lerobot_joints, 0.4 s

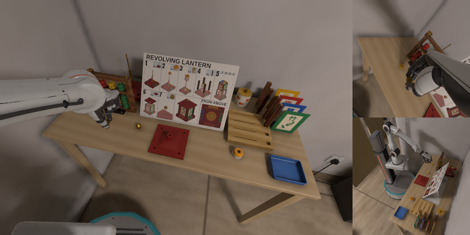R joints 12 -8 132 29 33 -67, 525 -12 104, 0 -2 -100, 95 31 0, 14, tips 21 48 176, 34 84 178, 9 84 178, -14 61 79, -31 59 72. Torso joints 373. Camera 107 -293 622, 66 -1 -75, 2 -100 3
{"j1.pos": 11.6, "j2.pos": -8.4, "j3.pos": 131.7, "j4.pos": 28.6, "j5.pos": 33.0, "j6.pos": -67.1, "grip.pos": 11, "thumb_x.pos": 21.3, "thumb_y.pos": 48.3, "thumb_z.pos": 175.7, "index_x.pos": 33.9, "index_y.pos": 84.1, "index_z.pos": 177.6, "middle_x.pos": 8.6, "middle_y.pos": 83.8, "middle_z.pos": 177.8, "ring_x.pos": -14.2, "ring_y.pos": 60.7, "ring_z.pos": 79.4, "little_x.pos": -31.0, "little_y.pos": 59.3, "little_z.pos": 72.2, "t1.pos": 372.9}

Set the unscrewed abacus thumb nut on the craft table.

{"j1.pos": 11.7, "j2.pos": -3.4, "j3.pos": 138.0, "j4.pos": 49.3, "j5.pos": 27.2, "j6.pos": -89.4, "grip.pos": 0, "thumb_x.pos": 22.7, "thumb_y.pos": 63.1, "thumb_z.pos": 171.4, "index_x.pos": 32.4, "index_y.pos": 77.0, "index_z.pos": 175.1, "middle_x.pos": 8.4, "middle_y.pos": 77.2, "middle_z.pos": 175.1, "ring_x.pos": -14.4, "ring_y.pos": 60.5, "ring_z.pos": 79.2, "little_x.pos": -30.1, "little_y.pos": 59.0, "little_z.pos": 73.0, "t1.pos": 373.0}
